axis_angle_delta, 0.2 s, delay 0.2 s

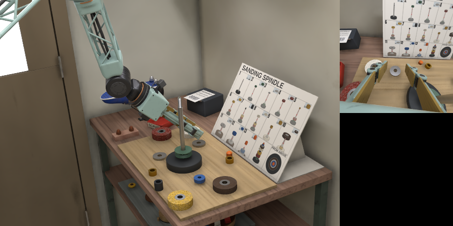R 927 384 85, 73 -10 -68, -13 -99 0, 70. Camera 225 -1036 858, 36 84 -41, 90 -43 -8

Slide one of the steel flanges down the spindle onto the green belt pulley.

position: 1.3 -0.2 -3.8; gripper: 6.1
